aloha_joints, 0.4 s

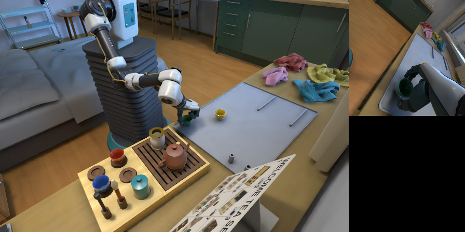R joints 39 17 77 51 -96 -64, 561 -260 40, 0 0 -100, 36 93 0, 59, tips 15 10 124, 23 84 126, 6 84 125, -10 40 66, -21 39 59. Torso joints 261. Base. Camera 868 -886 631, -40 66 -63, 87 49 -4
[0.675, 0.302, 1.349, 0.883, -1.681, -1.126, 0.61, 0.015, 0.010, 0.124, 0.023, 0.084, 0.126, 0.006, 0.084, 0.125, -0.010, 0.040, 0.066, -0.021, 0.039, 0.059, 0.261, 0.000, 0.000, 0.000]

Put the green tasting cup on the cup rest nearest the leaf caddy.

[0.674, 0.303, 1.353, 0.884, -1.681, -1.124, 0.52, 0.015, 0.015, 0.124, 0.023, 0.080, 0.126, 0.006, 0.079, 0.125, -0.010, 0.040, 0.066, -0.021, 0.040, 0.059, 0.261, 0.000, 0.000, 0.000]
